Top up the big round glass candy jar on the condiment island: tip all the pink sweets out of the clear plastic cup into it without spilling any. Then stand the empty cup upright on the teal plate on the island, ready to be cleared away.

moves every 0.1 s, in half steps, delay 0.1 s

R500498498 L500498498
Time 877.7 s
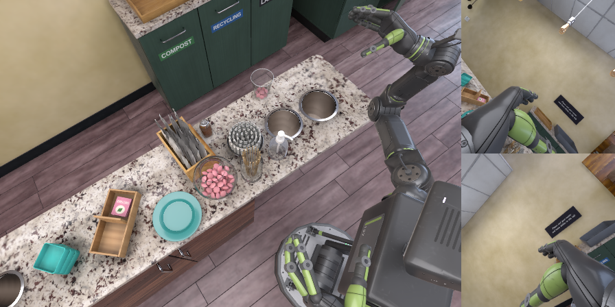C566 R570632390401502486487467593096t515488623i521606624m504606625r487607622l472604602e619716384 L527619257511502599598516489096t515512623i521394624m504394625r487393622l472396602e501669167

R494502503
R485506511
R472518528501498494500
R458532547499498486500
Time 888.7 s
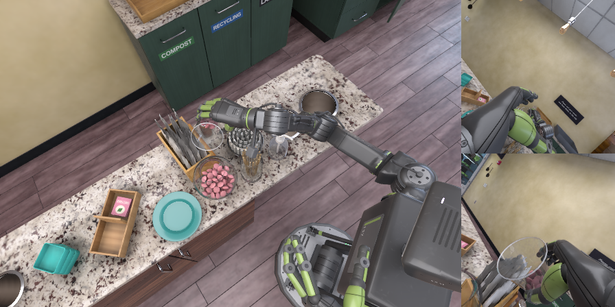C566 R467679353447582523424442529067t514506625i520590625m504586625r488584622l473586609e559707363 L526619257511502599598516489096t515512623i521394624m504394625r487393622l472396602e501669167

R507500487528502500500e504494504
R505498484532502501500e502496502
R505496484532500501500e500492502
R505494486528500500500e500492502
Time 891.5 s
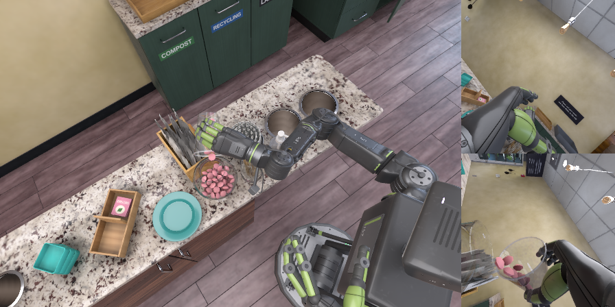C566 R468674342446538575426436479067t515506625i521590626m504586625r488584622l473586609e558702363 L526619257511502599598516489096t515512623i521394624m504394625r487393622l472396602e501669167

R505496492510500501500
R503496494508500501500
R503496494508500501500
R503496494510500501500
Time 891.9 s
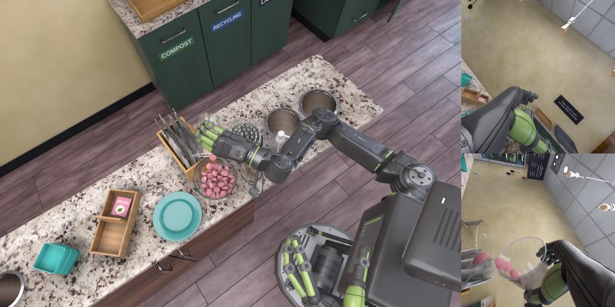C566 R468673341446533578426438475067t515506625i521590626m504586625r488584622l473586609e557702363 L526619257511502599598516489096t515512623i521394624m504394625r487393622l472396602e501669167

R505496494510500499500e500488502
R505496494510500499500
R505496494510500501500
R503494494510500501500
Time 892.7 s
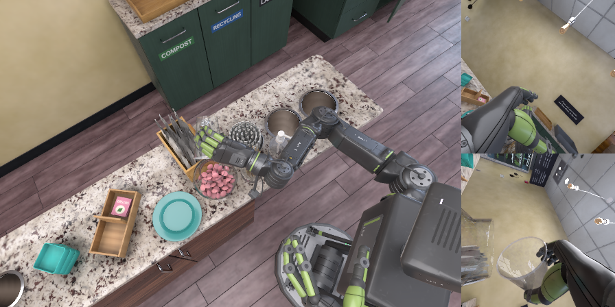C566 R468672338446521582426442466067t515506625i521590626m504586625r488584622l473586609e557700363 L526619257511502599598516489096t515512623i521394624m504394625r487393622l472396602e501669168

R505496494510500501500
R503498494510500501500
R503498494510500501500
R505498494510500501500
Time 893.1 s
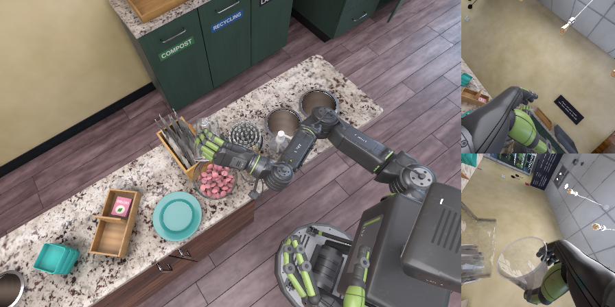C566 R468672336446515583426444463067t515506625i521590626m504586625r488584622l473586609e557700363 L526619257511502599598516489096t515512623i521394624m504394625r487393622l472396602e501669168

R505498494510500499500
R505496494510500499500
R505496494510500501500
R503498492512500501500
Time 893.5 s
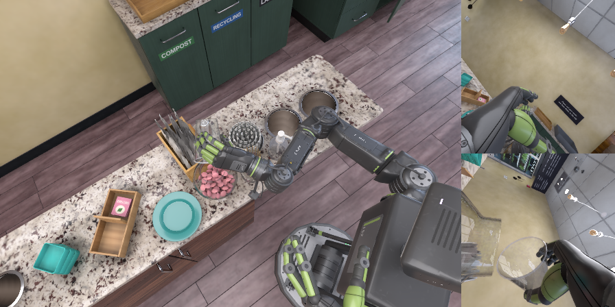C566 R468671335446509584426447458067t515506625i521590626m504586625r488584622l473586609e557699363 L526619257511502599598516489096t515512623i521394624m504394625r487393622l472396602e501669168

R503500490512500501500
R503500488514500501500
R503500488518500500500
R505500490516500499500
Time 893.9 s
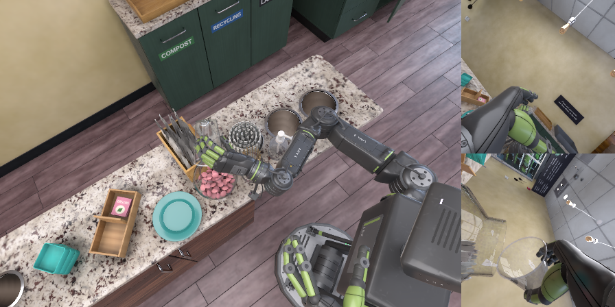C566 R468671333447500585426451453067t515506625i521590626m504586625r488584622l473586609e557699363 L526619257511502599598516489096t515512623i521394624m504394625r487393622l472396602e501669168

R505500492514498501500
R503498494510500501500
R502498498506500501500
hold
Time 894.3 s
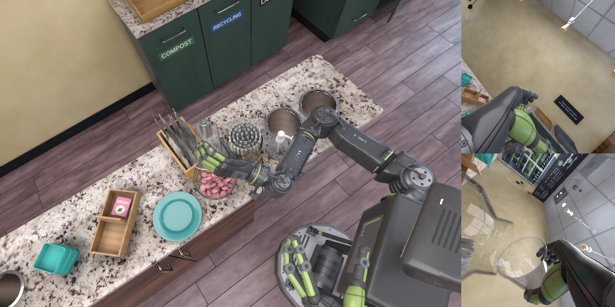C566 R468671331446491584427456448067t515506625i521590626m504586625r488584622l473586609e557699363 L526619257511502599598516489096t515512623i521394624m504394625r487393622l472396602e501669168

hold
hold
R498488500496500500500 L494496503
R490480499490500499500 L479496506
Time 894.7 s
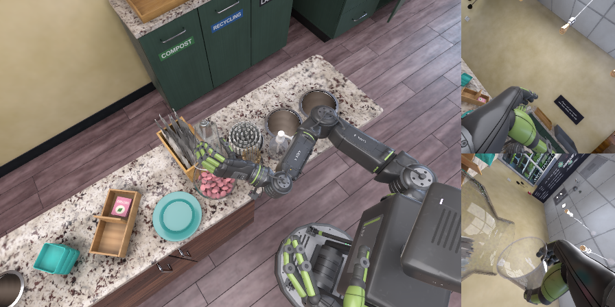C566 R468670331446493584426455449067t515506625i521590626m504586625r488584622l473586609e557698363 L525619257511502599598516489096t515512623i521394624m504394625r487393622l472396602e501669168

R484476501480498500500 L459498510496500500500
R484476505470496499500 L441502513490500499500
R485478507464496499500 L431508514486500499500
R489482509464496499500 L428514516482500500500
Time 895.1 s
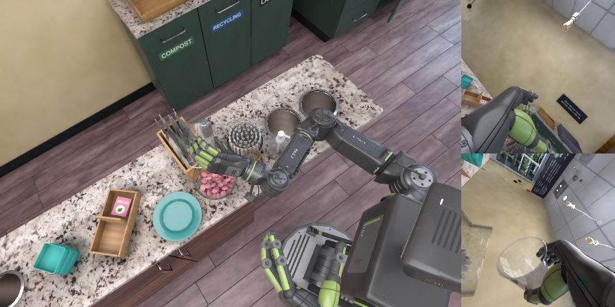C566 R464667331444509583427447457067t515506625i521590626m504586625r488584622l473586609e553697359 L513620259511508599598515488096t515512623i521394624m504394625r487393622l472396602e499674168

R489486509464496499500 L430518518480500500500
R487486509462496499500 L430518518482500500500
R487486507462496499500e487492487 L430520518482500500500
R488488505462496499500e489492487 L428524516482498500500
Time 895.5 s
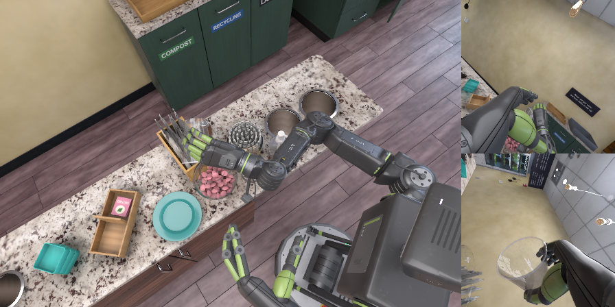C566 R460665332442533575427438471067t515506625i521590626m504586625r488584622l473586609e551696356 L496626263511523597598513485096t515512623i521394624m504394625r487393622l472396602e497678169

R488488505462496499500e487494485 L430526516482500500500
R486490503462496497500 L430526518482500500500
R484492503462496497500 L430526518484500501500
R484492503462496497500 L432528518484500501500
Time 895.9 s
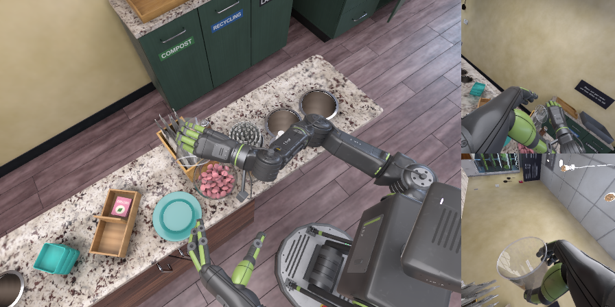C566 R456664332441554560426434487067t515506625i521590626m504586625r488584622l473586609e548695352 L480633266512535593598511483096t515512623i521394624m504394625r487393622l472396602e495680172

R484494501462496497500 L432528518484502501500
R484494499462496497500 L432530518484502501500
R482496498464496497500 L434530518486502501500
R482496496464496497500 L434532518486502501500
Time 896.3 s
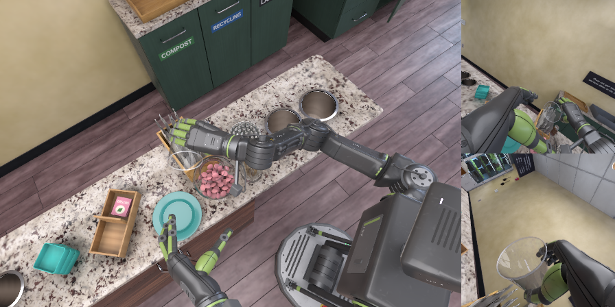C566 R452665331442571541424435504067t515506625i521590626m504586625r488584622l473586609e545694348 L465641269514546587598508480096t515512623i521394624m504394625r487393622l472396602e492682177

R480498494462496497500 L434532520486502501500
R481500492462496497500 L434534520486502501500
R479504490462496495500 L434534520488502499500
R479506490462496495500 L436534523488504499500
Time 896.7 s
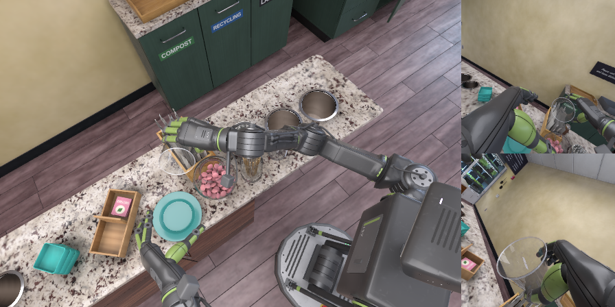C566 R446666328445582514420443521067t515506625i521590626m504586625r488584622l473586609e543692343 L448650274517556581597505476096t515512623i521394624m504394625r487393622l472396602e489683183

R479510488462498495500 L438536523488504501500
R479514488464498495500e495486488 L438538523488504501500
R479518486464496495500e500482498 L438540525488504501500
R481522488462496495500e502484502 L441542527490504499500
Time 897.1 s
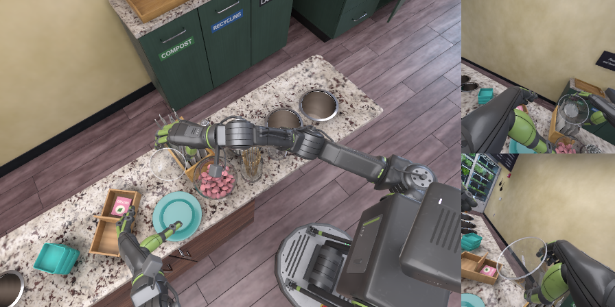C566 R440670324449585489417455533067t515506625i521590626m504586625r488584622l473585609e542690340 L433660278520563575596502472096t515512623i521394624m504394625r487393622l472396602e486683193

R481524488462496495500e500490498 L445542529490502499500
R483528486462498495500e496496496 L449546532490502499500
R485530483462498493500e495500492 L461542533494502501500
R487530483462496493500e498502496 L475538528498502502500
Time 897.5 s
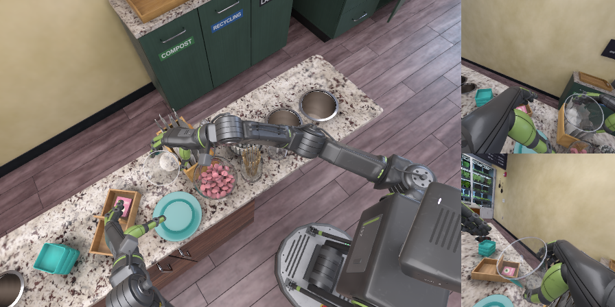C566 R436676320453582467415468541067t515506625i521590626m504586625r488584622l473586609e542689340 L424669284523567571595500470096t515512623i521394624m504394625r487393622l472396602e484682203

R489532483462496493500e502500502 L490528521
R491532485462496493500e498502500 L501514514500500500500
R491530485462496493500e497506494 L505504508
R491530483464498493500e497510492
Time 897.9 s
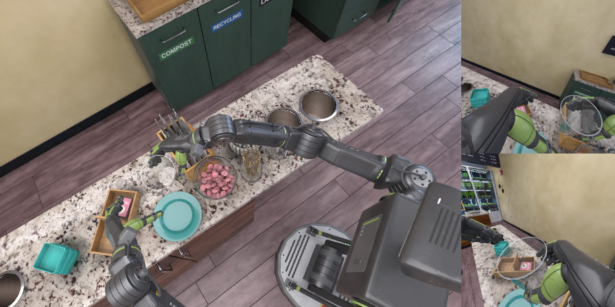C566 R433683315460570441412488545067t515506625i521590626m504586625r488584622l473585609e542690340 L422673287523568570595500469096t515512623i521394624m504394625r487393622l472396602e484684205

R493532485468498493500e493510491
R493532487472498494500e495512490
R495526490482498496500e497504494
R497518492492498499500
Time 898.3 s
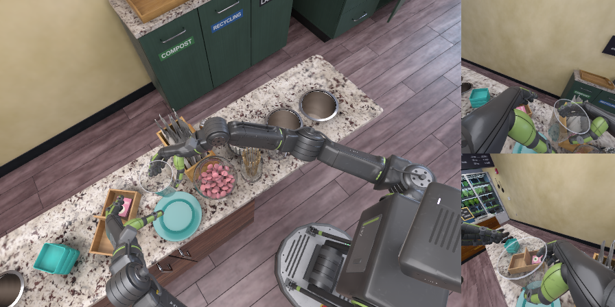C566 R431690312464561430411499545067t515506625i521590626m504586625r488584622l473585609e541692339 L422674287523568570595500469096t515512623i521394624m504394625r487393622l472396602e484684205

R500510498498500500500 L506498501
hold
hold
hold
hold
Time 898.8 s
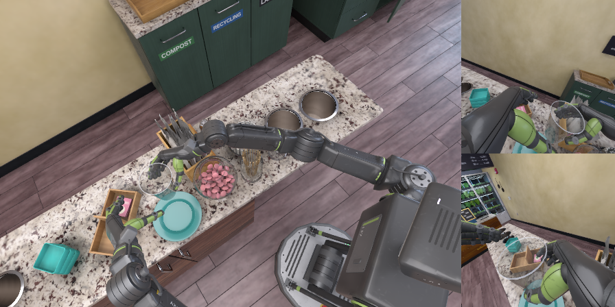C566 R430691311464561429411500545067t515506625i521590626m504586625r488584622l473585609e541693339 L422674287523568570595500469096t515512623i521394624m504394625r487393622l472396602e484684205

hold
R506496501 L508496501
R508496501 L508494501
hold
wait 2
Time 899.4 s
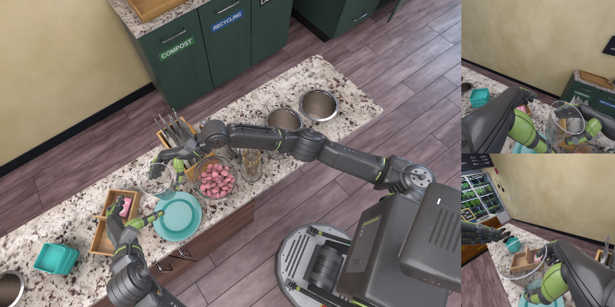C566 R431691311464561429411500545067t515506625i521590626m504586625r488584622l473585609e541693339 L422673287523568570595500469096t515512623i521394624m504394625r487393622l472396602e484684205

R504498500498500500500 L507504511
L508512521
L511522535498500500500
L512526547
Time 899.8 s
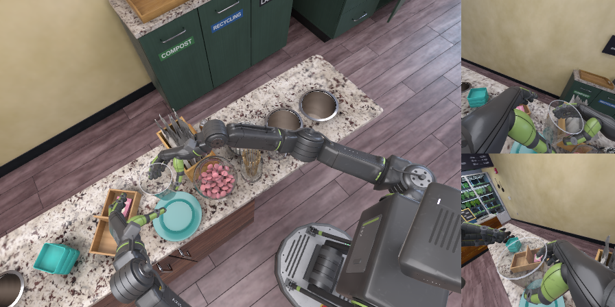C566 R431691311464560429411500545067t515506625i521590626m504586625r488584622l473585609e541693339 L423676291523568570595500469096t515512623i521394624m504394625r487393622l472396602e484686206

L513528553
L518526552
L518520544
L515512533t500496501i500505501m500505500r500505500l500503502
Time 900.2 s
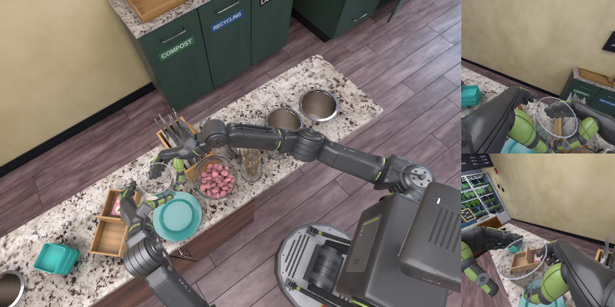C566 R431691311464560429411500545067t515506625i521590626m504586625r488584622l473585609e541693339 L426682303523568570595499469096t515512623i521394624m504394625r487393622l472396602e483688211

L512508523
L509504515i500507501m500505500r500505500l500503502
L507502509t500493500i500506500m500505500r500505500l500504502
Lt500494500i500505500m500505500r500505500
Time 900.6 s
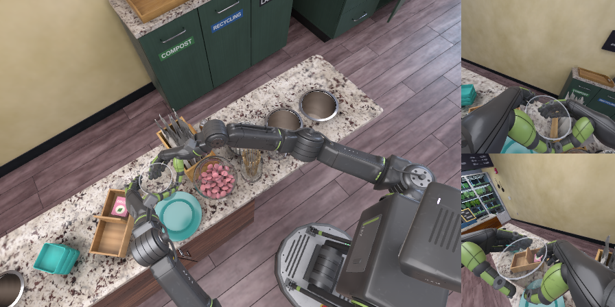C566 R431691311464560429411500545067t515506625i521590626m504586625r488584622l473585609e541693339 L427684305523568570595500469091t515507624i521402626m504400625r488399622l472399604e483689213

L504498500t500494500i500504500m500505500r500505500l500503502
Lt500501500i500505500m500505500r500505500
Li500505500m500505500r500505500l500502501
Li500499500m500505500r500505500l501505502
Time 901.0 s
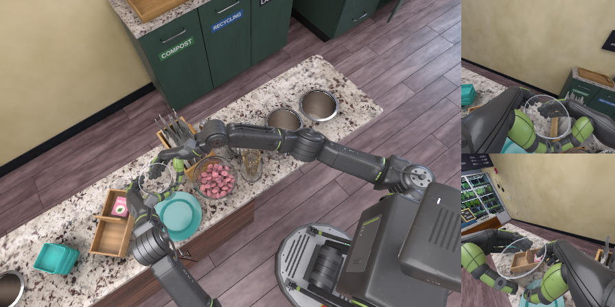C566 R431691311464561429411500545067t515506625i521590626m504586625r488584622l473585609e541693339 L427684305523568570595500469083t515505624i521408625m504407625r488407622l472404607e483689213

Li500498500m500505500r500505500l500505502
Lm500505500r500505500
Lm500505500r500505500l500505501
Lm500505500r500505500l500505500
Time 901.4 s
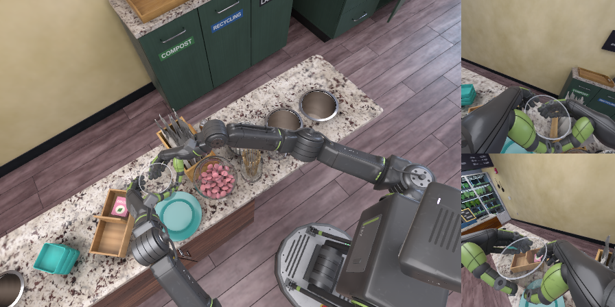C566 R431691311464560429411500545067t515506625i521590626m504586625r488584622l473585609e541693339 L427684305523568570595500469082t515505624i521406625m504411625r488412622l473411609e483689213

Rt499510500i499494500m501497500 Lt500495501i500502500m500501500r500502500l500501500
Lt500490502i500504501m500501500
Lt500486502i500506501m500502500
Lm500504499
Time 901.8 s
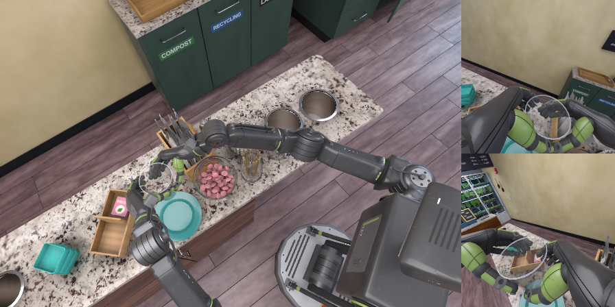C566 R431691311464560429411500545067t515506625i520591625m504586626r488584622l473585609e541693339 L427684305523568570595500469078t515503625i521407626m504411626r488414621l473416611e483689213

Lt500489501i500506500
Lt500490501
Rt500507500i500495500m500497500
Rt500502500i500498500m500499500 Lm500504500
Rt500499500i500501500m500501500r500501500l500501500
Rt500497500i500503500m500503500r500504500l501501500
Rt500495500i500505500m500505500r500506500l500505500
Rt500483498i500512499m500520499r500519500l500517494
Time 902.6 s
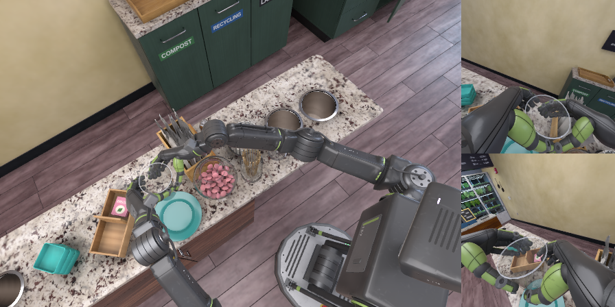C566 R431691311464560429411500545075t515502625i521595625m504590626r488588622l473589609e541693339 L427684305523568570595500469078t515502625i521408625m504411625r488414621l473416610e483689213

Ri500510500m500518500
hold
Ri500503500m500503500r500507500l499505497
Rr500504500
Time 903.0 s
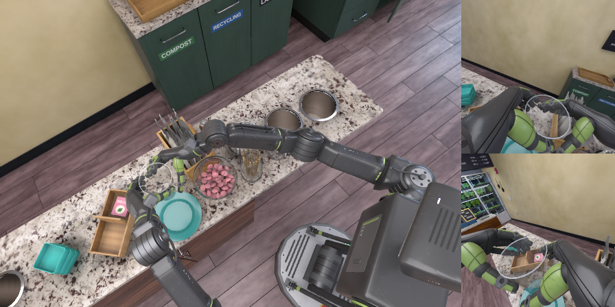C566 R431691311464560429411500545096t515488623i521603625m504607626r488604622l472603603e541693339 L427684305523568570595500469078t515502625i521408625m504411625r488414621l473415610e483689213

hold
hold
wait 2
R506498503
R509496509 L502496496
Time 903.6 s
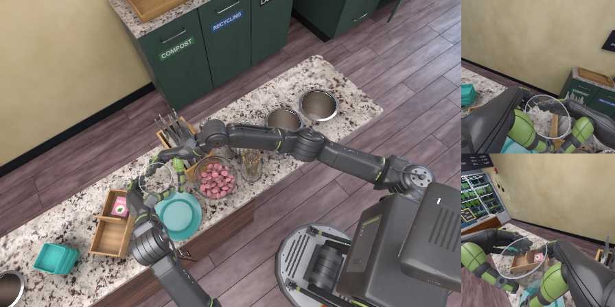C566 R431691311464560429411500545096t515488623i521606624m504606626r488607622l472602603e541693339 L427684305523568570595500469078t515502625i521408625m504411625r488414621l473415610e483689213

R513492517 L501498490
R521486532 L498498478
R528480545 L495502469
R533472555 L491514461
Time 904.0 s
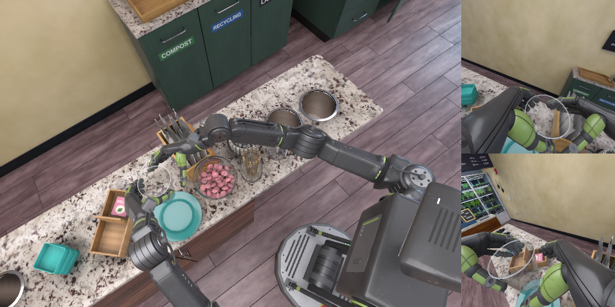C566 R435688319464561429411500545096t515488623i521606624m504606626r488607622l472602603e543693344 L425685300523568570595500469078t515502625i521408625m504411625r488414621l473415610e483690210

R535466561 L492530459
R535464559 L493554467500498500500
R532466553 L496574480
R526470542l500502499 L499588488
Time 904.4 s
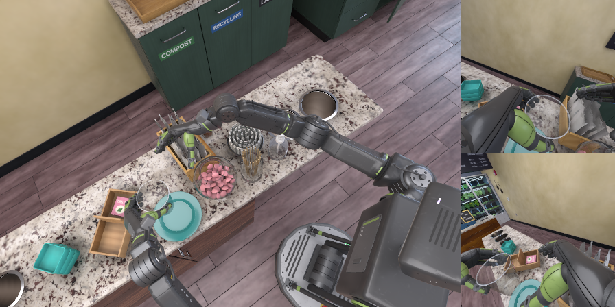C566 R441681332464560429411500545096t515488623i521606624m504606626r488607622l472603603e547691350 L423698294522568570595500470078t515502625i521408625m504411625r488414621l473415610e483697202

R521478534 L501590494
R516484523 L502590498
R511488515 L502584498
L504574498
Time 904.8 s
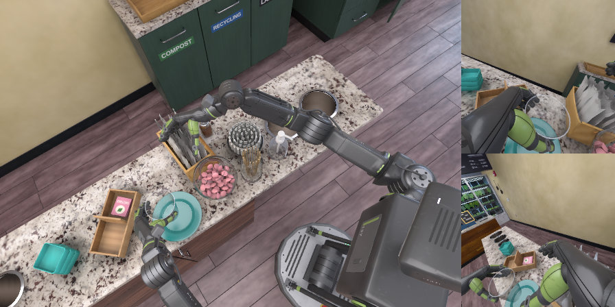C566 R443678336464560429411500545096t515488623i521606624m504606626r488607622l472604602e549689352 L423716293522568570595500470078t515502625i521408625m504411625r488414621l473415610e485708197

R506496501 L502562498
L504550500
L504540502
L504532502
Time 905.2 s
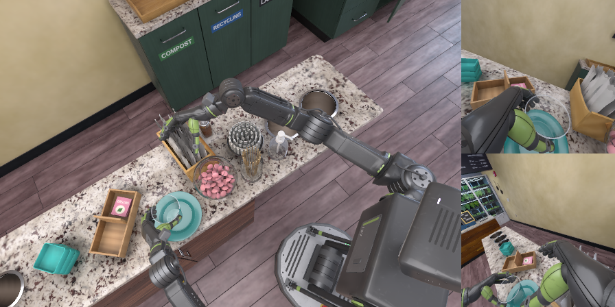C566 R443678336464560429411500545096t515488623i521606624m504606626r488607622l472604602e549689352 L423728293522568570595500470078t515502625i521408625m504411625r488414621l473414610e486713196

L502528500
L502518500
L504510500
hold
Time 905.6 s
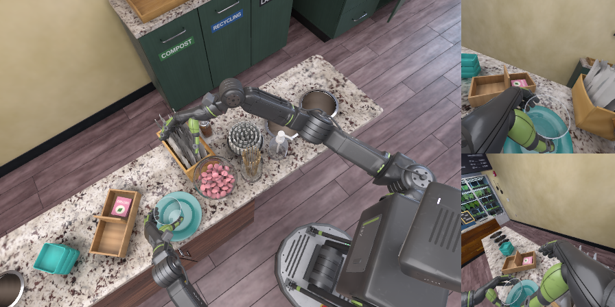C566 R443678336464560429411500545096t515488623i521606624m504606626r488607622l472604602e549689352 L423732293522568570595500470078t516502625i521407625m504411625r488414621l473414610e487715195

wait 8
Lt499491501i499506501
hold
hold
hold
Lt498492501l499496499
Lt499496500i500503500m500502500l500499500
Lt500501500i500499500m500499500
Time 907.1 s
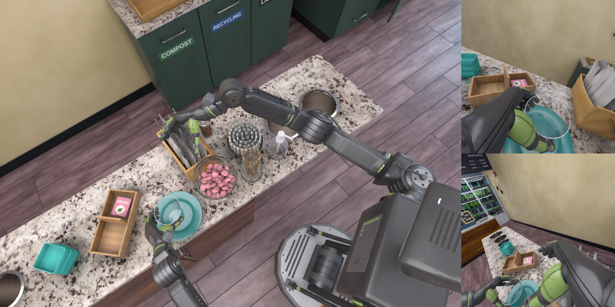C566 R443678336464560429411500545096t515488623i521606624m504606626r488607622l472604602e549688352 L423732293522568570595500470078t516503625i521408626m504411625r488414621l472411609e487715195

Lt500502500i500497500m500497500r500497500l501500500
Lt500504500i500495500m500495500r500495500l500497499
Lt500507499i500489499m500483500r500482500l500490496
Lm500485500r500485500l499487494
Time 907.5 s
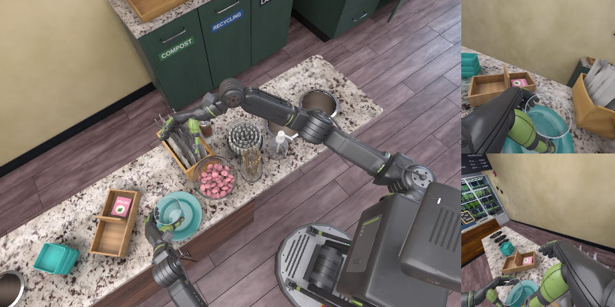C566 R443678336464560429411500545096t515488623i521606624m504606626r488607622l472604602e549688352 L423733293523568570595499470089t516507624i521401626m504405625r488407622l473409609e487715195

Lt500504499
Lt499502499i500498499r500494500
Lr500496500l499494497
Ll499494497
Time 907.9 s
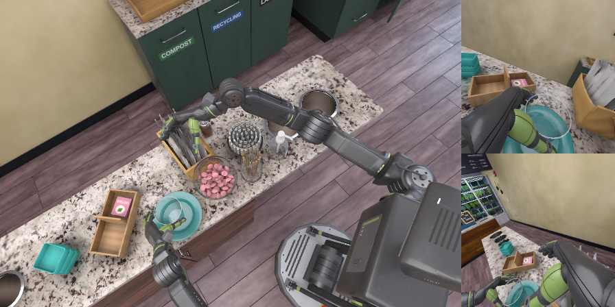C566 R443678336464560429411500545096t515488623i521606624m504606626r488607622l472604602e549689352 L423733293523568570595500470096t515511623i521396625m504394625r488395622l473402605e487715195

hold
hold
Ll500499499
hold
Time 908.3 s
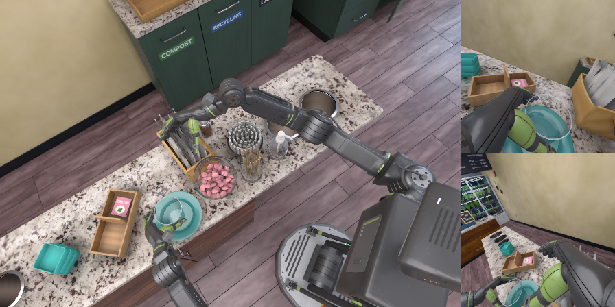C566 R443678336464560429411500545096t515488623i521606624m504606626r488607622l472604602e549689352 L423733293522568570595500470096t515512623i521398625m504394625r488393622l472396603e487715195

hold
hold
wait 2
L502494498
L501490492
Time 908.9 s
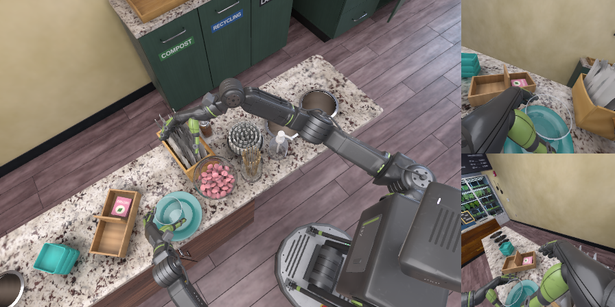C566 R443678336464560429411500545096t515488623i521606624m504606626r488607622l472604602e549689352 L423732293523568570595499470096t515512623i521398625m504394625r488393622l473399604e487715195

L496478482
L494466471
L493448465
L493432461
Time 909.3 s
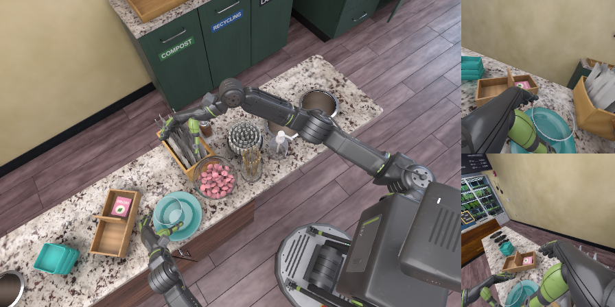C566 R443678336464560429411500545096t515488623i521606624m504606626r488607622l472604602e549689352 L422726287522568570595499470096t515512623i521398625m504394625r488393622l473399604e487712192

L493418461
L495414463
L497418470500498500500
L498428476
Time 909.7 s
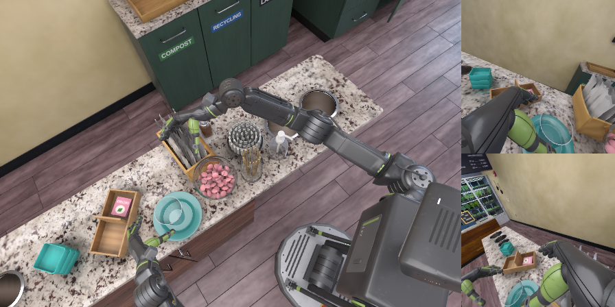C566 R443678336464560429411500545096t515488623i521606624m504606626r488607622l472604602e549689352 L420709279522568570596500470096t515512623i521398625m504394625r488393622l473399604e486705190

L500444482
L501462488
L503480494
L504490500
